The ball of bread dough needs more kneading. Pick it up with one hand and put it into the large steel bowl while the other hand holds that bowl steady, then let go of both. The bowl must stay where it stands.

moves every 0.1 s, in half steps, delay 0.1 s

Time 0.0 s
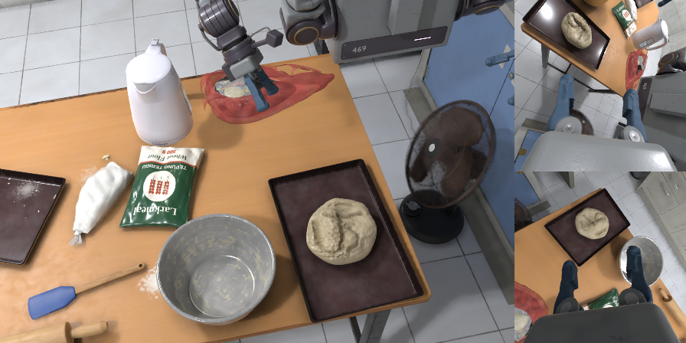C553 R496692438547576455479460411072e513635494 L606687440425566496461461583072e669658504

hold
B501498496
B503493487
B506487474
B508480460
B510474448
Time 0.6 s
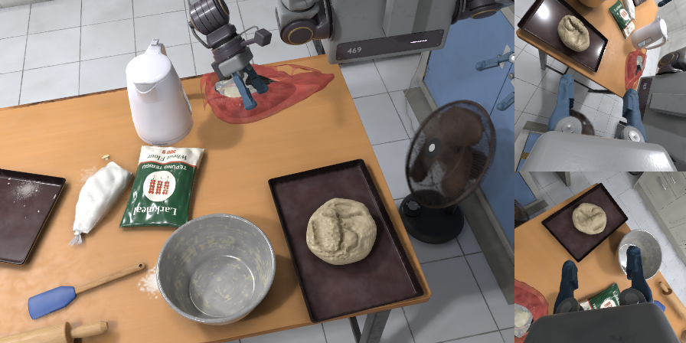C553 R488692439545576453474460412072e509635495 L598687435425566500466461585072e665658498

B512469439
B514465432
B514462428
B514461425
B514461425
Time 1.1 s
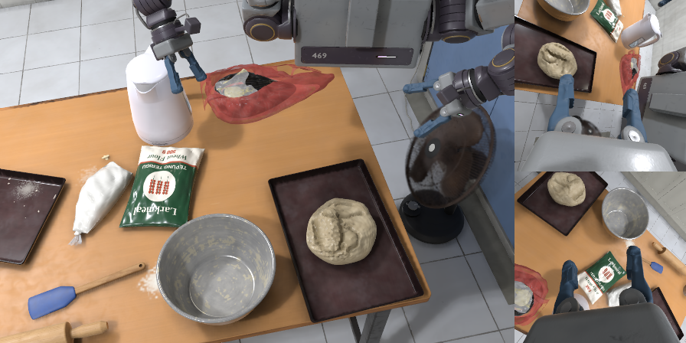C553 R452692452532576443454460421072e487635501 L557687422427566519488461591072e639658468

B514463427
B513465432
B512469439
B510474449
B508480460
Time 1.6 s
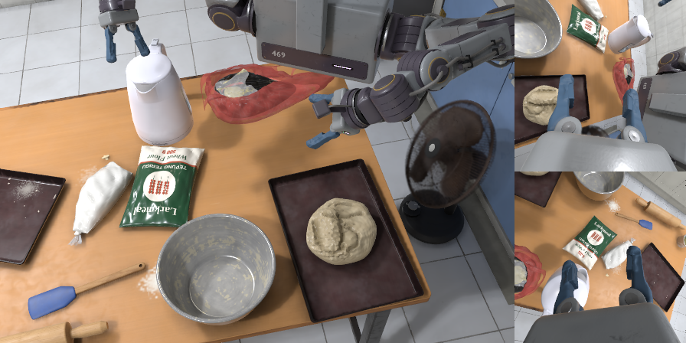C553 R418692475516576437435460435072e463635514 L512687419434566537511460591072e602658442

B506487473
B503494486
hold
hold
hold
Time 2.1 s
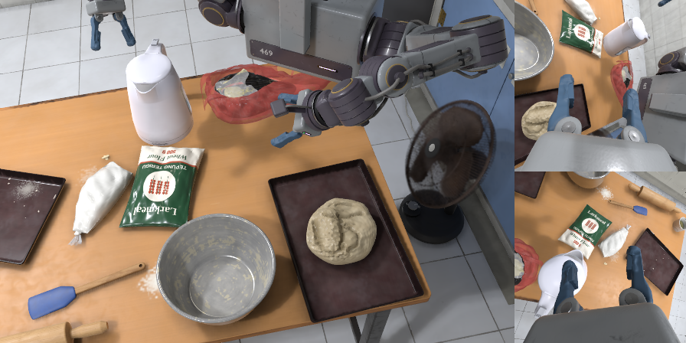C553 R410692483512576436431460440072e457635519 L501687420437566541517461590072e589658435

hold
hold
hold
R500508473503510495500e505500493 L509514498498496494500
R501514443506520489500e508502479 L519528497495490491500
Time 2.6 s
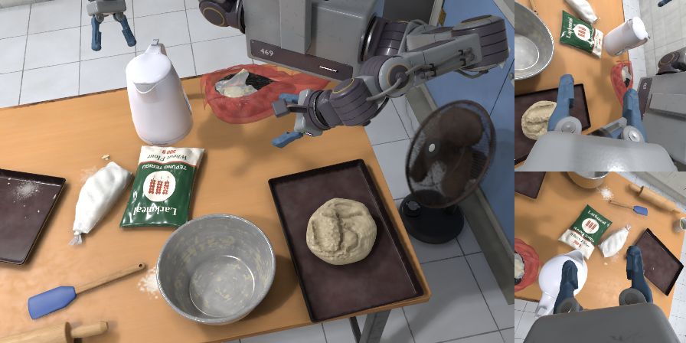C553 R411692482512576436431460440072e457635519 L501687420437566541517461590072e589658435

R501524411511532482500 L532544493491484484500
R503530388513540478500 L539552492488480481500
R505536376514546477500 L545562490487476477500
R508538370514550477500 L549568489486472475500
R512540369514552477500 L553572488486472475500
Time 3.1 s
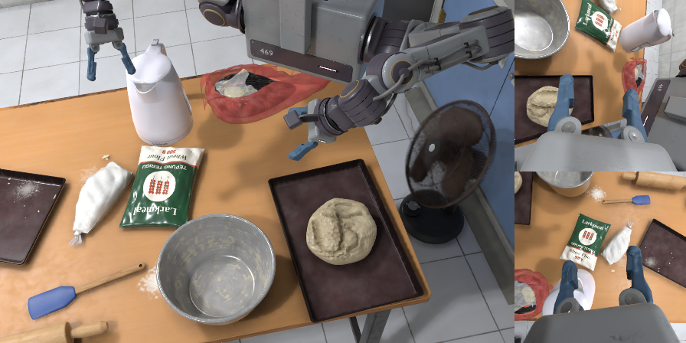C553 R411698462508580441413477457072e458636510 L508697418441576528500466594072e593656439

R518542369511552477500 L555574489484470476500
R524544370511552477500 L555574489484470476500
R528546371510552478500e505530445 L555574489484470476500
R532552373510554481500e483518472 L555574489483470478500e520510504
R537554376508554482500e447508504 L555572489483468478500e518516500
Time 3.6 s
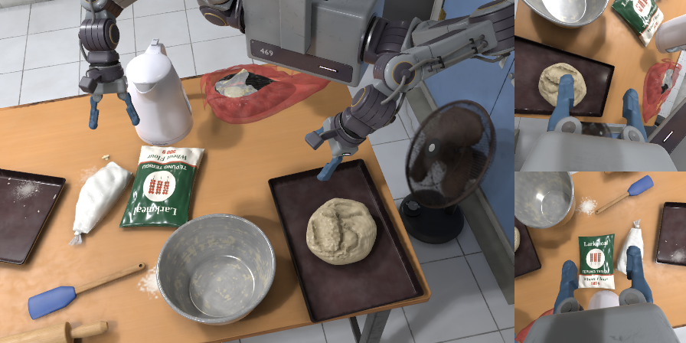C553 R415707434501585448400496491072e460642496 L519713416451587507474478594072e598655443

R550554381508554482500e420512512 L555572489481468479500e517520495
R562552392505556482500e412532495 L555572489480468480500e515524490
R577554403505556482500e424552468 L555572489480468480500e512522489
R586556416504556483500e443570444 L553570488480468483500
R593560434505556485500e458584431 L550564490481470485500
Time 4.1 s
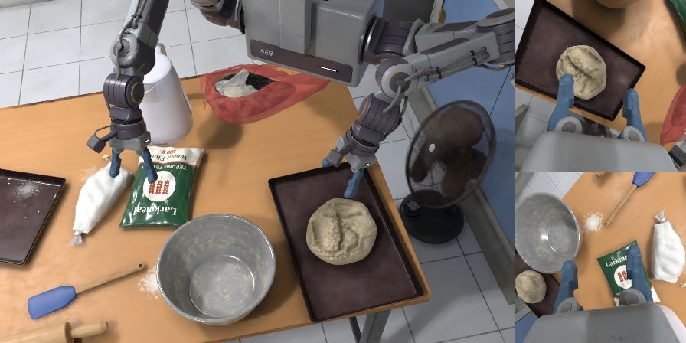C553 R427720410495589455405509530072e445648494 L531729413466593484451496587072e603660442

R596562452505554485500e473594425 L545558490484474488500
R588556473504540489500e487582437 L537548494489482491500
R573546489503522495500e497564454 L529538496
R546528497 L516522500
L507512499
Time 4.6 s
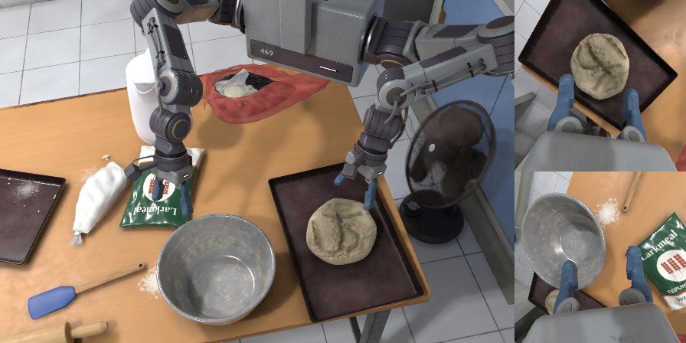C553 R445732402489591459419516556072e440665480 L539740412475593472438507578072e603663440

hold
R501500499
hold
hold
R495526491500500500496e494526490 L496518498500502500500
R490554482500500500484e489552478 L490538495
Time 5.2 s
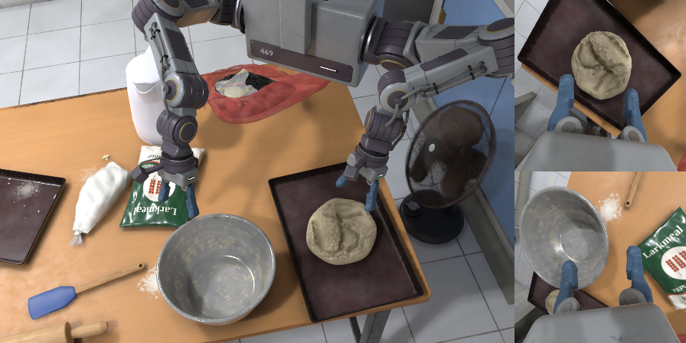C553 R447733402489591460419515557072e440667479 L540741412475593472438508578072e603664439

R485584474e488578468 L485560492500504500500
R485596468500502500477 L482574492
R486590469 L481582490500504500500
R492572475 L482584489
R494542484 L485576489499502501500
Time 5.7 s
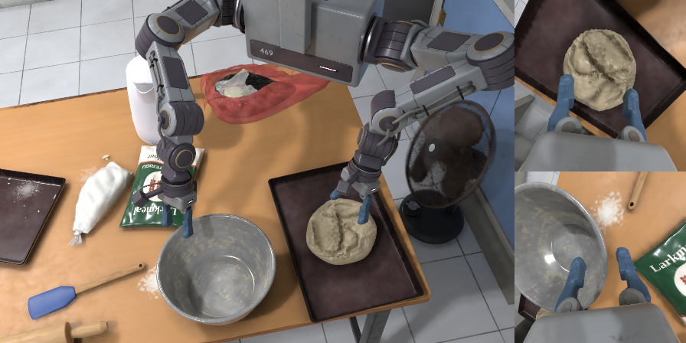C553 R444748397489591460419515557044e440681473 L537753410475593472440508580072e597667432

L488564489
L492550491
L493540493
L496530496
hold
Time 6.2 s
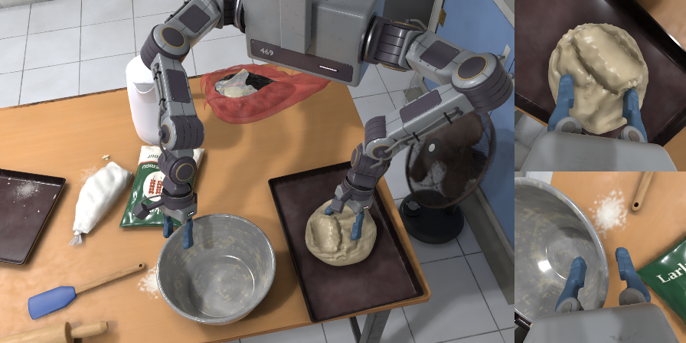C553 R444754395489591460419515557043e441684471 L534765408474593472441507580072e592673426

R499500501
hold
hold
hold
R499500501500500500460 L499518499
R499500501500500500460 L497524497500500497490
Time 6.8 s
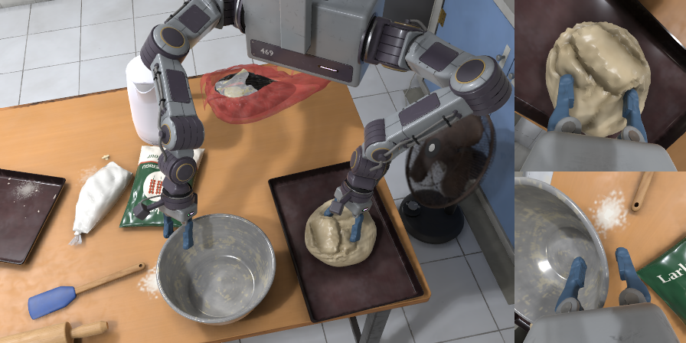C553 R444754395489591460419515557043e441685471 L534766408474592472441507580072e591674426

R499500501500500500460 L497524497500500497490
R499498501500500500462 L497520497500500497490
hold
L499516499500500500490
L500516500500500500490
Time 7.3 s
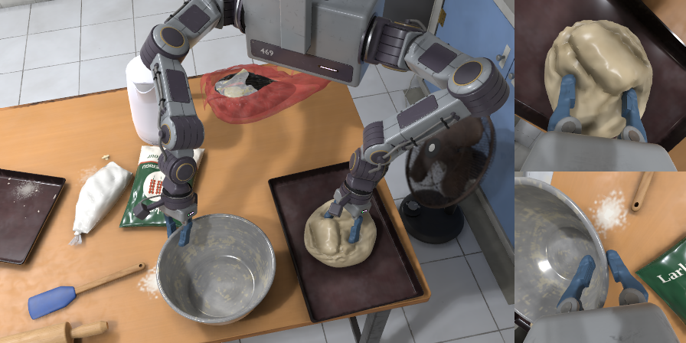C553 R444754395489591460419515557012e441684471 L534767407474593472441508580066e590674425

L500516500500500500490
L500516500500500497490
L499516499500500497490
L499516499500500497490
L500516500501500499490
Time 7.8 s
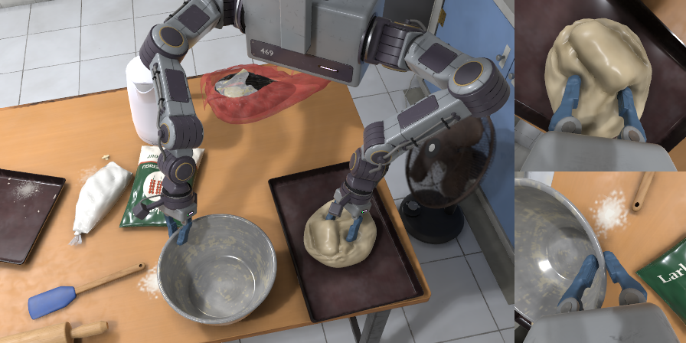C553 R444753395490591459419516557006e440684471 L534767407474592472441508580053e590675425

L500516500501500499490
L500516500501500499490
L500516500500500497490
L500516500500500497490
L500514500499500499490
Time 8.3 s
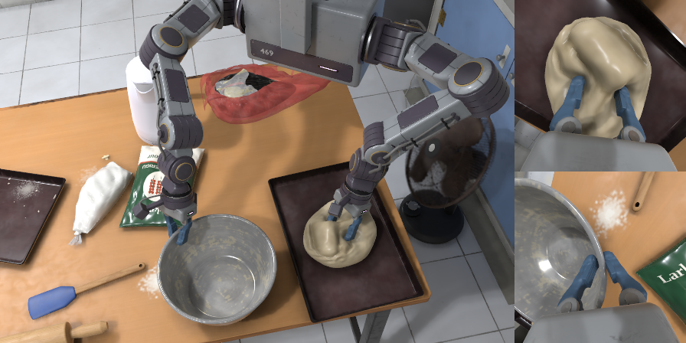C553 R444753395490591459419517557006e440684471 L534767407474592472441507580044e590675425

L500514500500500500490
L500514500501500499490
L500512500501498499490
L500512500500498497490
L500510500500500497490
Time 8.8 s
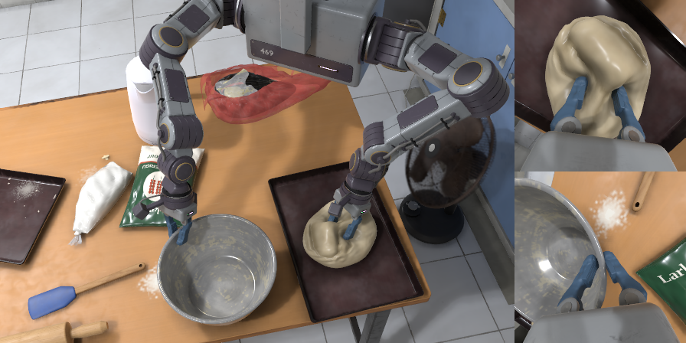C553 R444753395490591459419517557006e440684471 L534767407474592472441508580036e590675425

L500508500501500499490
L501506499501500499490
L501504499500500500490
L500502500500500500490
L500500500500500500490
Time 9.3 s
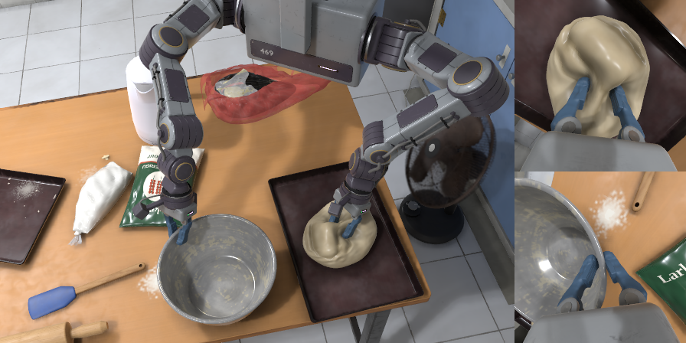C553 R444753395490591459419517557006e440684471 L534767407474593472441508580029e590674425

L500498500500500497490
L501496499500500497490
L501496499499500499490
L500494497500500500490
L499494499500500500490
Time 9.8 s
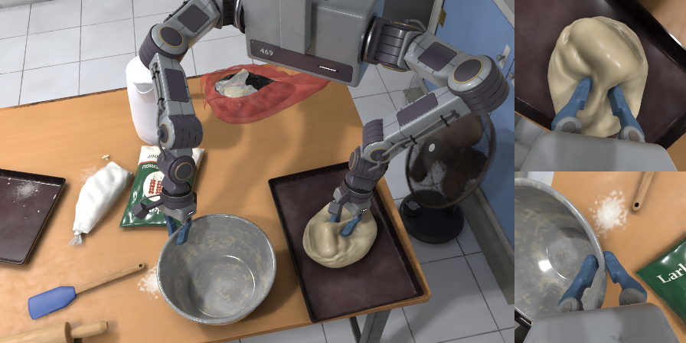C553 R443753395490591459420517557006e440684471 L534766407475593472441508580024e590674426

L499494499500500500490
L500496500500500500490
L500498500500500500490
L501498499500500500490
hold
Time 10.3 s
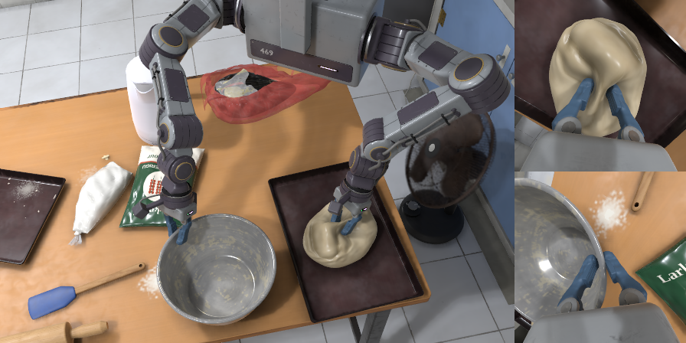C553 R444753395490591459420516557006e440684471 L534765407474593473441507581019e591673426

hold
L500496500
L500494500
L499490499
L499486499
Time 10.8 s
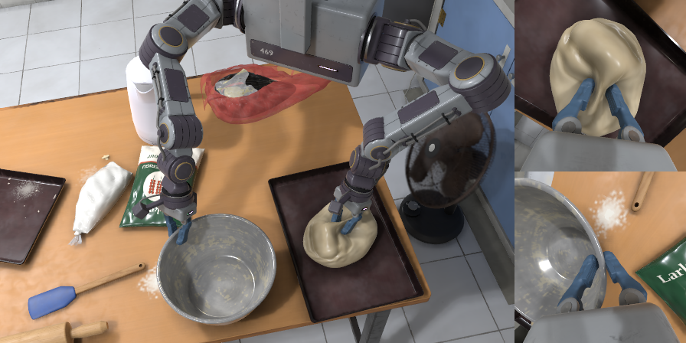C553 R443753395490591459420517557006e440684471 L534764407474593473441507581017e591673426

L499474499
L499462499
L495442497
L488424495
L474400488499502501500
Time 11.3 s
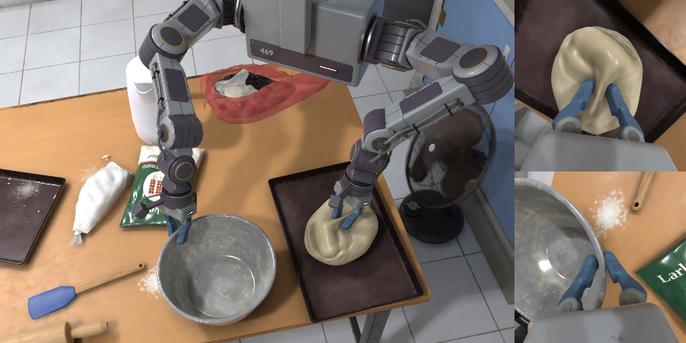C553 R444753395490591459420517557006e440684471 L533758407474593473441507580016e592670428

L461388483499506501500
L448386477496508501490e479454524
L439396474497508503500e468462518
L441412475499508501500e462468512
L449430478499506501500e463474509
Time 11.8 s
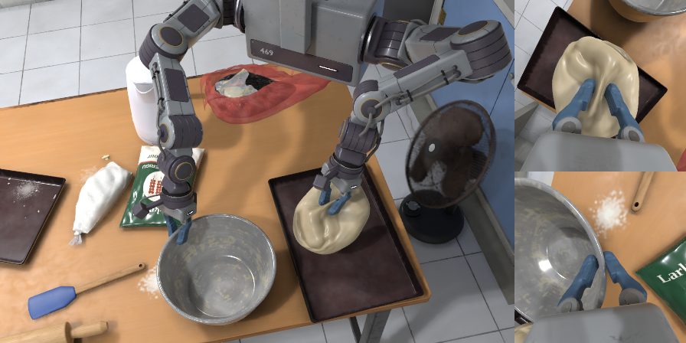C553 R443753395490591459420517557006e440684471 L524737403472592473444508583014e590660434

L467454487499504501494e474482507
L483476493499502501495e487492503
L495488497499500501495e497496503
L499494499499500501495e499498501
L501494499499500501495e500498503
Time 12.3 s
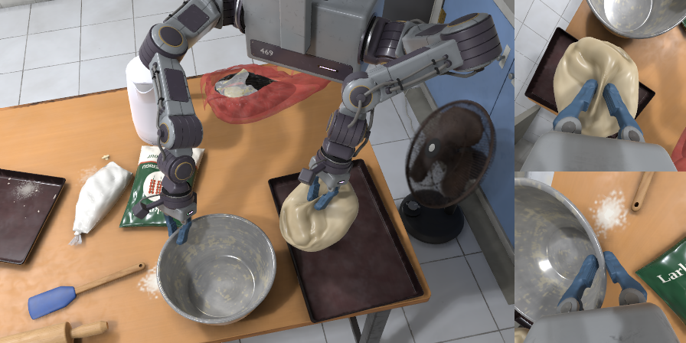C553 R444753395490591459420517557006e440684471 L518730401471592473446508584009e585657435

L501496499500500500495e500498503
L501494499500500500495e499500501
Le499500501
L500494500
hold
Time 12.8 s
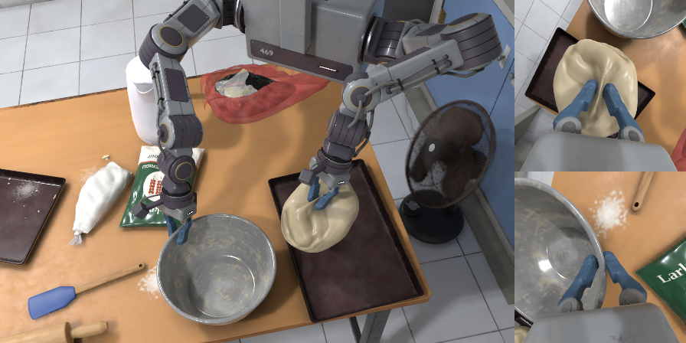C553 R443753395490591459420517557006e440684471 L518730401471592473446508584008e585657435

hold
hold
hold
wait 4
L485474492499504501500
L468452482499508501500
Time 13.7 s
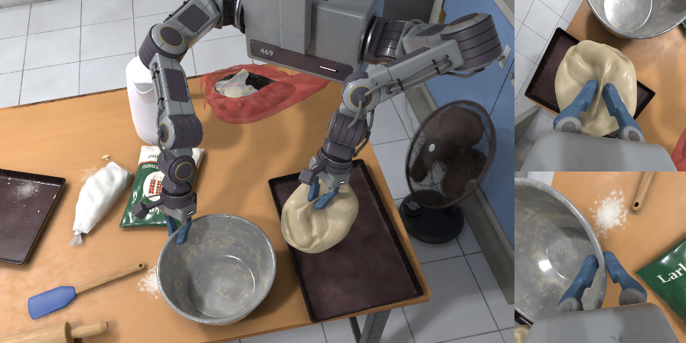C553 R443753395490591459420517557006e440684471 L518730401471592473446508584007e585657435

L441438469497510503500
L419438460497512503500
L400454450497514503500
L389470446497516503500
L383482443496516504500
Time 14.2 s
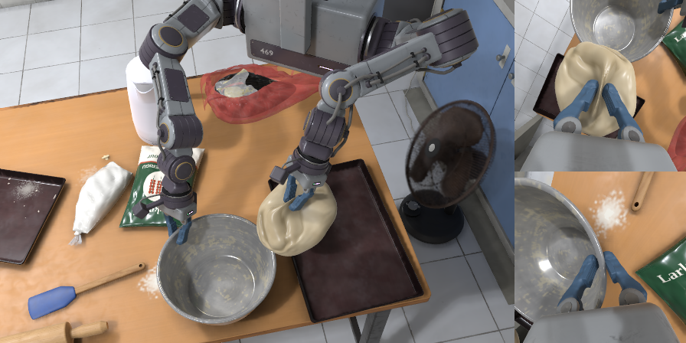C553 R444753395490591459420517557006e440684471 L503720393468591475453508588006e574654435

L379488441495516507500
L380494440495516507500
L382502442494516505500
L389524446494516505500
L401552454494514505500
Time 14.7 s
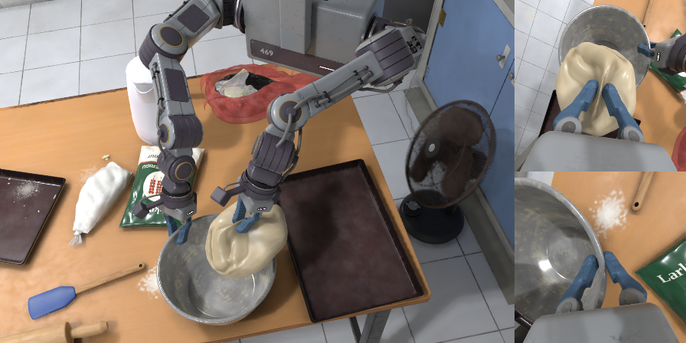C553 R444753395490591459420517557006e440684471 L478719381463590478464508593006e548661432

L428584470494512505500
L453606483496508504500
L475618493
L486620499497502503500
L493608501
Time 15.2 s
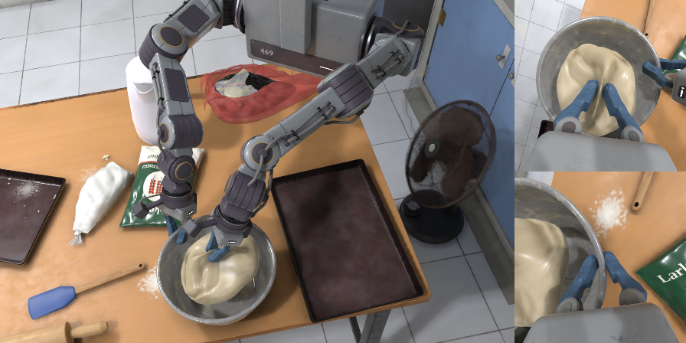C553 R444753395490591459420517557006e440684471 L465740377459589479471509595006e532680431

L496594501
L497572500
L499552499
R499500499 L499530499
hold
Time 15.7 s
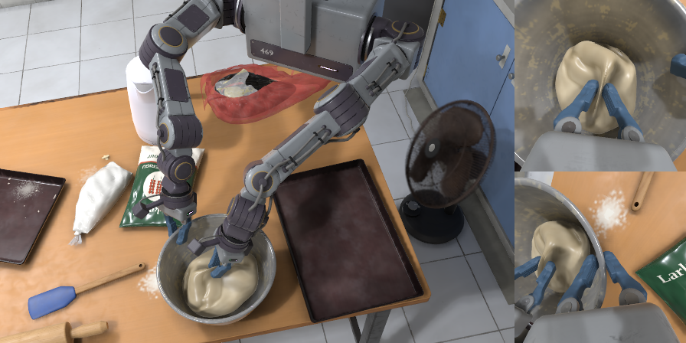C553 R443754395490591459420517557006e440685471 L464757377458588479471509595006e531691429

hold
hold
hold
L499502496499500499540
L499500496499500499540
L499496496500500500540
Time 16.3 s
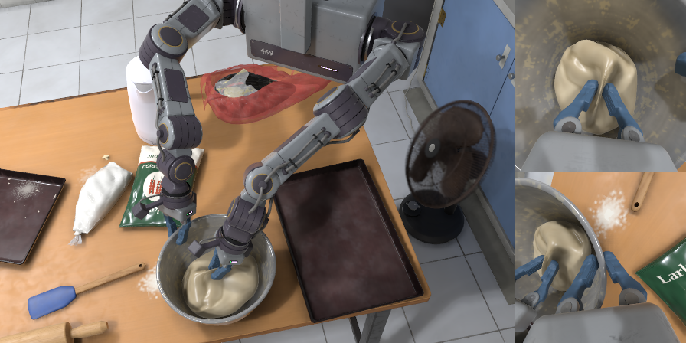C553 R443754395490591459420517557006e440685471 L464758377458588478471510595010e530692429

L500494500500500500540
L500494500500500500535
L501490501
L505476503
L512458505500500500517
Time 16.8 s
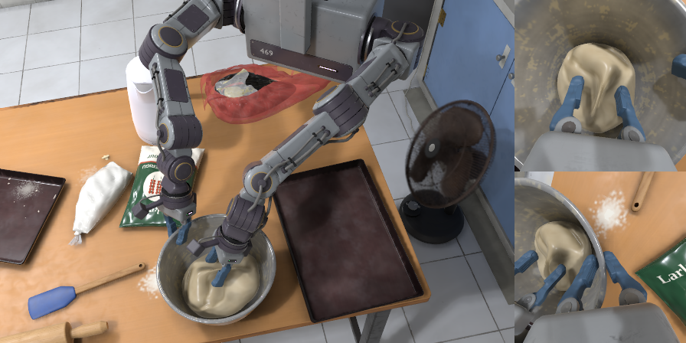C553 R443754395490591459419517557006e440685471 L464757377458588478471510595050e530691429

L521434511
L529416517501500499512
L535404528
R500500500501500501530 L546402537
L554406549e574404512
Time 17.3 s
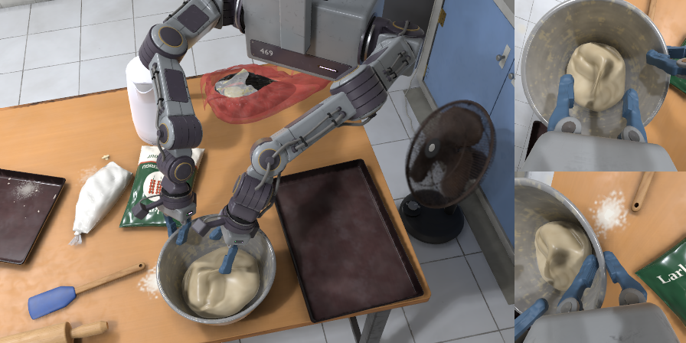C553 R443754395490591459419517557006e440685471 L469741381458588478471510595072e538678428

L559412557
L560420562
R500496503501500501520 L557428562501500499500
R502476511 L549440553
R503452521500500500520 L540454542
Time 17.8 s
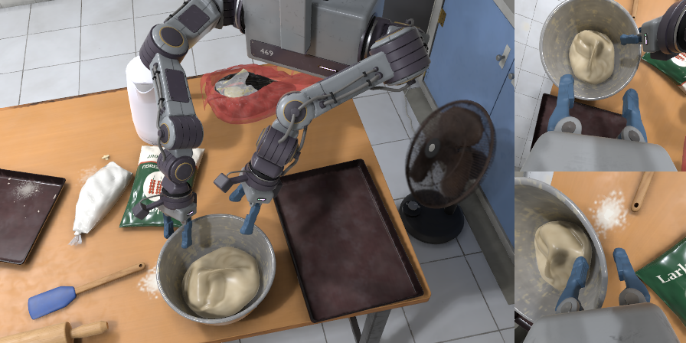C553 R443753395489591460419516557040e441685471 L481723393458588478471510595072e554660431

R500426530 L525472526
R494410535500500500528
R484400536 L504496504
R477400534
R474408531
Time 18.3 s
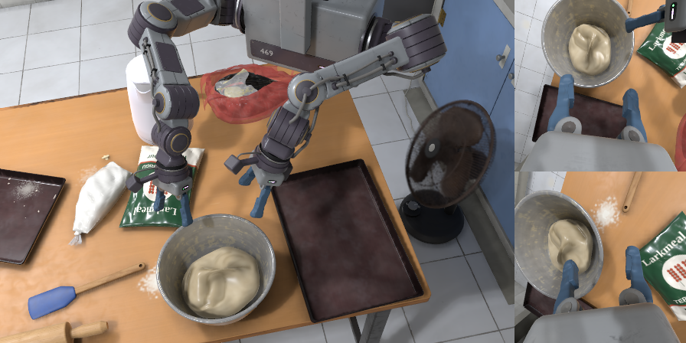C553 R442736401489591459419516557072e436675477 L485718397458588478471510595072e561655434

R474420525
R483448517
R491474508
R497492503
hold
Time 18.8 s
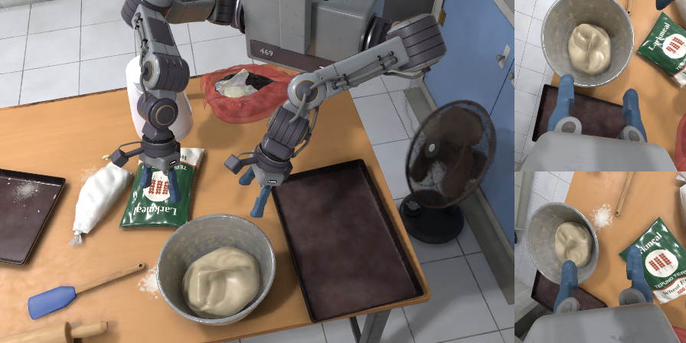C553 R439724405489591459419516557072e434667483 L485718397458588478471510595072e561655434

hold
hold
hold
hold
hold
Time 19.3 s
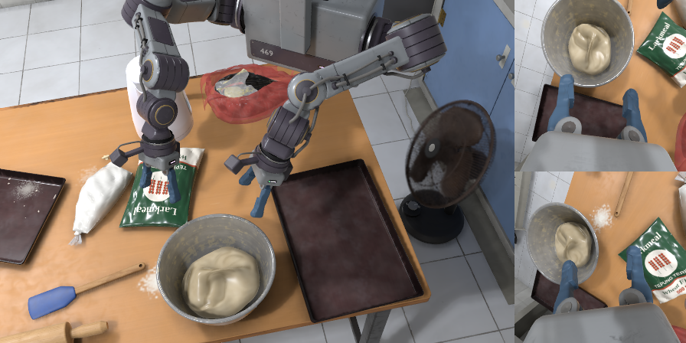C553 R438724405489591460419516557072e434667483 L485718397458588478471510595072e561655434

hold
hold
hold
hold
hold
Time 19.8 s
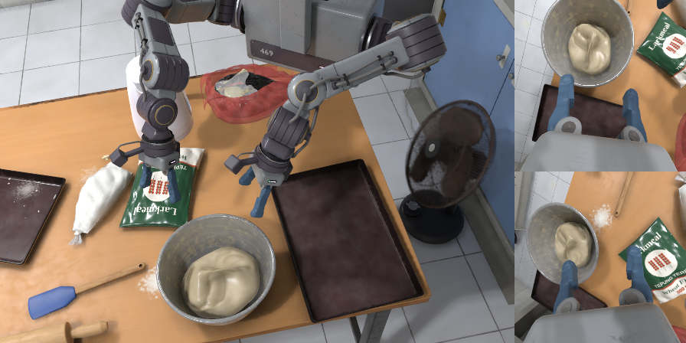C553 R438724405489591460419516557072e434667483 L485718397458588478471510595072e561655434

done
